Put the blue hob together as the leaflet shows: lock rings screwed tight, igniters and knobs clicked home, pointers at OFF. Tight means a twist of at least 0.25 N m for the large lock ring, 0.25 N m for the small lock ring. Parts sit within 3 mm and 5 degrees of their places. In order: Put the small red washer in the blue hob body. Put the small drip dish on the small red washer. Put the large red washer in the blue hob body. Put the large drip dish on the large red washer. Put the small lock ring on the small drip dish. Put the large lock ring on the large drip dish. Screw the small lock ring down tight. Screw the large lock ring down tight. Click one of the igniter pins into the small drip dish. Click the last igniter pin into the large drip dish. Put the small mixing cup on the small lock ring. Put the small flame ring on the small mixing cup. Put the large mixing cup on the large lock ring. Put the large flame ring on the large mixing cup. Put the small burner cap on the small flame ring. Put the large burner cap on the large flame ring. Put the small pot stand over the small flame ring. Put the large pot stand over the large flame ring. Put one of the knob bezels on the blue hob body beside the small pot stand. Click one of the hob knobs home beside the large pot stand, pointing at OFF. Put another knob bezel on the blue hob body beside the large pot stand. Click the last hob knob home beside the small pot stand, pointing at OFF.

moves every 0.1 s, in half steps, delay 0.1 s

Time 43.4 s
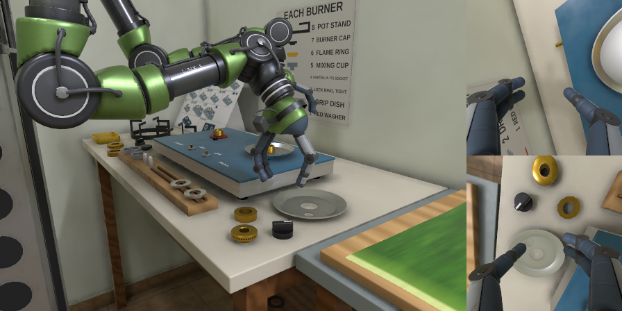C516 R523558409500600500420500561058t500462645i512537647m488538647e435510375 L547542494556583505419556482061t500540646i512462647m488462647e445503489

R498532488 L474500423445414534500
L462498424451416544500
L448496426458420550500
L438496428467424555500
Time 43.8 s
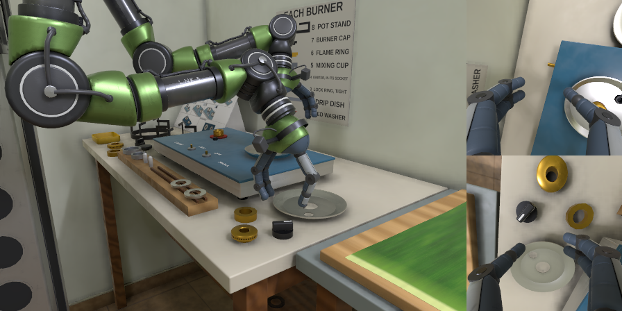C516 R523565406500600499422500562060t500461645i512538647m488538647e433509375 L545543482541591502433532433061t500540646i512462647m488462647e448502488

L431496433478428559500
L432496437488428557500
L459500434494422544500
L496504425495414529500
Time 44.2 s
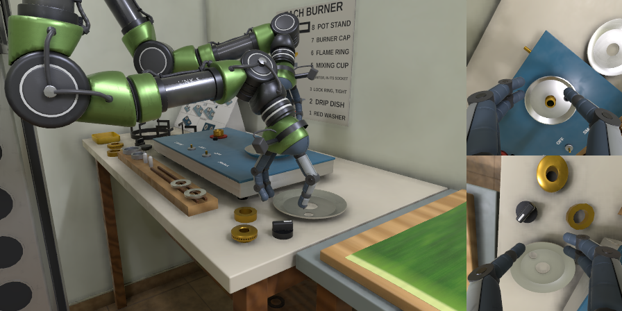C516 R522565406500600499422500562060t500461645i512538647m488538647e433509375 L534543471513599499461504408061t500540646i512462647m488462647e449502487

L529508415497408515500
L550512407497404505500
L563520401498408500500
L570528396500414498500
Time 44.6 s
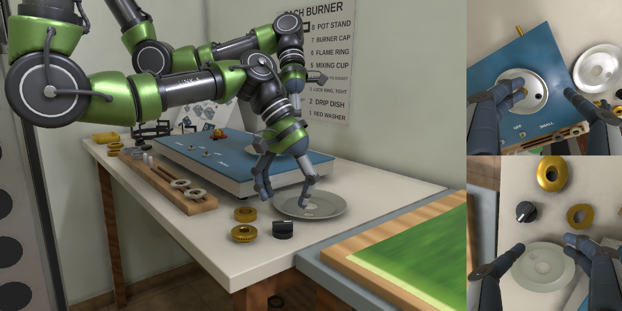C516 R523565406500600499422500562060t500461645i512538647m488538647e433509375 L537544457499600500513500401061t500540646i512462647m488462647e450501482

L576548391500426498500
L574568393500442498500
L561584410499462496500
L545590433499478496500
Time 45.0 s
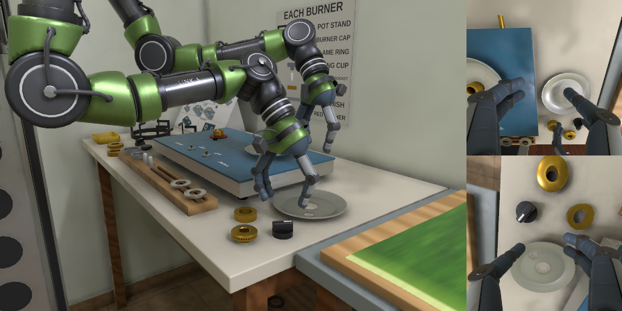C516 R522565406500600499422500562060t500461645i512538647m488538647e433509375 L547550443498600500547501412061t500540646i512462647m488462647e455498476

L525580461
L513562481
R496498501 L503538495
hold
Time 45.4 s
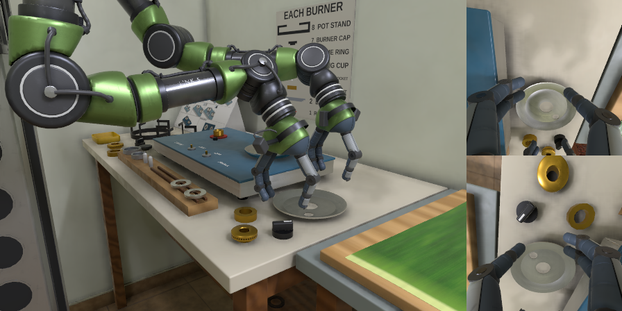C516 R523565406500600499422500562060t500461645i512538647m488538647e433509375 L553563434499600500555500417061t500540646i512462647m488462647e461493471

hold
hold
hold
hold
hold
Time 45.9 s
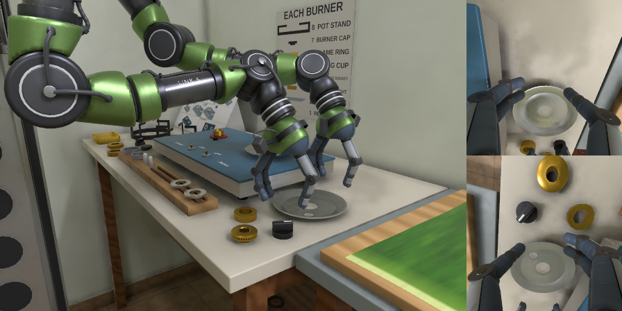C516 R522565405500600499422500562060t500461645i512538647m488538647e433509375 L554566434500600500555500417061t500540646i512462647m488462647e462493471

hold
hold
R496498503
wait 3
R498512502502500500500 L496510503
R498524502 L497522505
